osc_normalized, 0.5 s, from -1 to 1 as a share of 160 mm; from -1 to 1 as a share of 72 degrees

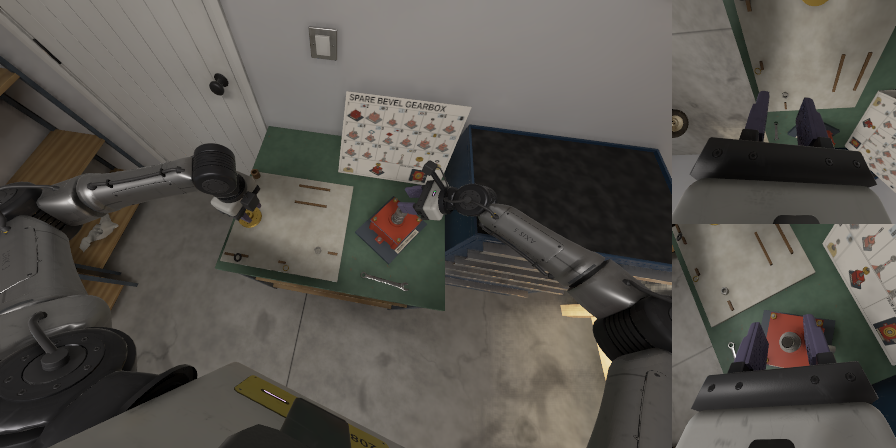R 573 -53 1056, 9 74 -67, 99 -11 1, 45. L 360 330 1098, 0 0 -100, 100 -4 0, 36. Base. Head 22 68. Camera 213 22 1628, 35 14 -93, 38 -92 0

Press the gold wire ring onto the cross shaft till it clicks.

[0.001, -0.003, 0.084, 0.000, 0.000, 0.000, 0.03, 0.000, 0.000, 0.000, 0.000, 0.000, 0.000, 0.24, 0.000, 0.000, 0.000, 0.000, 0.000]
